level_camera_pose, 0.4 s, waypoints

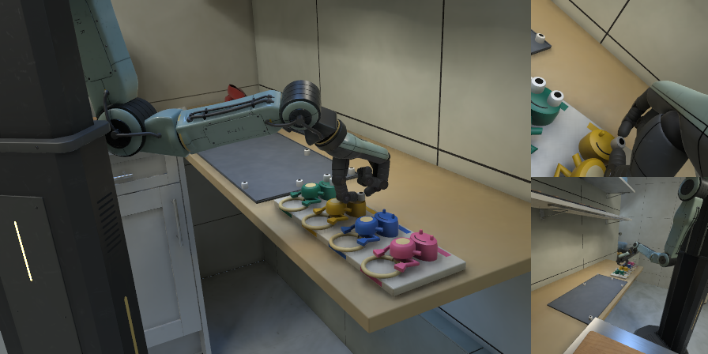R 165 441 982, 7 100 -1, 90 -6 43, 9, tips 22 35 129, 24 73 131, 8 54 77, -13 52 68. Base. Camera 493, -3 36 93, 100 8 0
R541610495507600499590494543009t500500500i500500500m500500500r500500500 B500500500

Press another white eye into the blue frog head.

R541609496508600499590494543012t500499500i499505500m500499513r500496511
